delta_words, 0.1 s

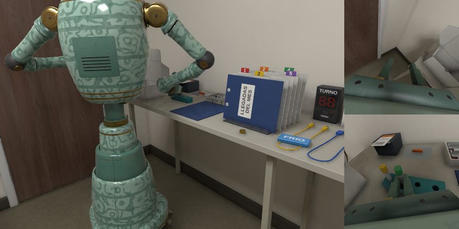R 26 388 1586, 41 44 80, 89 -2 -45, 11. L -547 274 1686, 29 58 76, 96 -17 -23, 45. Base. Camera 437, -1 32 95, 100 5 0

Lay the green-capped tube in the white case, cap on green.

R up 11 tipaway 0 close 11 L right 0 B500500500
